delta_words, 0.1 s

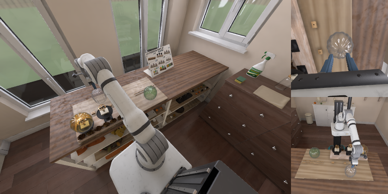R -449 589 637, 0 100 1, -53 -1 85, 36. Base. Head -40 49. Camera 791, 0 76 66, 100 0 0

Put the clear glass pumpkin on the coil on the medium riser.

R down 7 away 1 B500500500
